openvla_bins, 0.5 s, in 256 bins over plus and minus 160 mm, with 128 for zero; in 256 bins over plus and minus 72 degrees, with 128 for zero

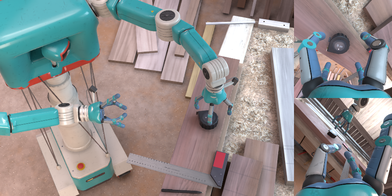R -84 49 1493, 100 -5 -2, 2 80 -60, 14, tips 0 -14 123, 96 0 108, 0 13 123, -96 0 108. L 244 43 1521, 9 63 77, 95 17 -25, 104, tips 0 59 123, 59 0 123, 0 -58 123, -59 0 123. Camera 1429, -5 -59 -80

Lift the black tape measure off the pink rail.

128 128 129 128 128 128 33 128 128 128 128 128 128 128 128 128 128 128 128 129 130 130 128 127 127 210 128 128 128 128 128 128 128 128 128 128 128 128
